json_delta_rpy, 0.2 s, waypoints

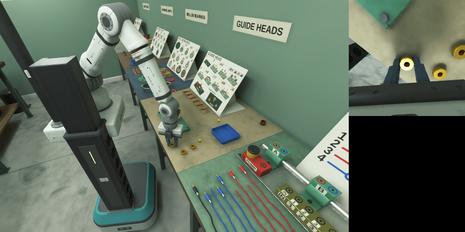R -198 -402 16, 0 0 -100, -37 -93 0, 27. Base. Camera -805 -400 637, 80 -3 -59, -8 -99 -6

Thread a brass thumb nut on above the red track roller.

{"arm": {"position": {"x": -0.4, "y": -0.4, "z": 33.4}, "rotation": {"roll": -0.1, "pitch": 0.0, "yaw": 1.2}, "grip": 0.15}}
